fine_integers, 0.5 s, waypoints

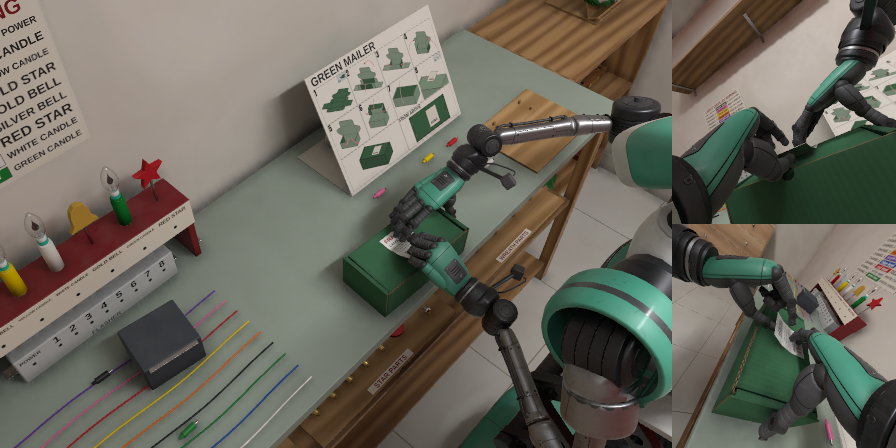R 485 33 70, 4 21 -98, 20 96 21, 96, tips 15 -27 114, 21 120 115, 4 124 115, -12 122 112, -28 117 92. L 459 110 105, 90 -7 -43, -44 -11 -89, 6, tips 16 -31 123, 15 -62 126, 7 -44 72, -10 -42 63, -21 -39 58. Base. Camera 8 809 1142, 45 -46 -76, -72 -69 0
48543,3312,6961,3255,30933,3331,9600,1485,-2737,11401,2087,12021,11504,415,12351,11491,-1230,12236,11210,-2828,11748,9194,45912,11032,10503,-16119,15158,-10857,648,1577,-3147,12291,1522,-6231,12573,655,-4360,7160,-996,-4210,6323,-2098,-3872,5776,0,0,0

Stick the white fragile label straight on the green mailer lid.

48436,2953,5421,3385,31282,2290,9600,1588,-2790,11405,2194,11609,11730,212,10200,12192,-1228,12232,11216,-2839,11813,9191,45924,10944,10342,-16153,15208,-10848,1550,1460,-2271,12417,1453,-6268,12613,656,-4343,7412,-994,-4072,6560,-2081,-3877,5883,-11,-5,0
